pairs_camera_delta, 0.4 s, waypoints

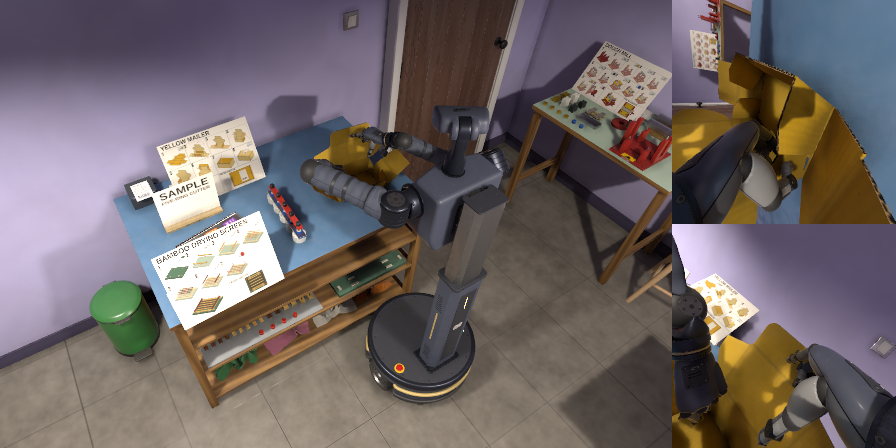R 107 -349 2137, -47 32 82, -68 -73 -10, 72, tips 15 -13 123, 15 106 124, 6 44 74, -10 40 66, -21 39 60. L -13 -200 2261, -31 16 94, -94 5 -32, 0, tips 22 -36 106, 19 -51 107, 7 -46 62, -10 -43 56, -22 -42 51. Base. Camera 2397, 0 -67 -74

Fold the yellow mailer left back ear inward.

R: position x=-30 y=-42 z=+52 rotation rx=+0.1 ry=+0.2 rz=+0.1 grip=-1 thumb thumb_x=+1 thumb_y=+1 thumb_z=+0 index index_x=+0 index_y=+0 index_z=+0 middle middle_x=+0 middle_y=-1 middle_z=+0 ring ring_x=+0 ring_y=+0 ring_z=+0 little little_x=+1 little_y=+0 little_z=+0 | L: position x=+0 y=+7 z=+8 rotation rx=-0.6 ry=+0.1 rz=-0.7 thumb thumb_x=-2 thumb_y=-17 thumb_z=-10 index index_x=+4 index_y=+16 index_z=-12 middle middle_x=+0 middle_y=+1 middle_z=+1 ring ring_x=+0 ring_y=+0 ring_z=+0 little little_x=+1 little_y=+2 little_z=+1 | base forward=+0 left=+0 turn_left=+0.0
